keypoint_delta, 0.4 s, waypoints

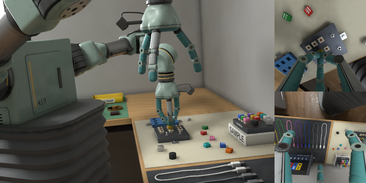R 56 87 726, 0 100 0, 36 0 93, 142, tips 0 -82 147, 71 41 147, -71 41 147. L 92 321 1102, 1 100 0, 2 0 -100, 0, tips 0 7 147, 6 -4 147, -7 -4 147. Base. Camera 374, -2 18 98, 100 9 0

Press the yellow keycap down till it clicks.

R503501500499500500499501500 L501500501498499436496499564t500460464i456526442m545526443 B500500500
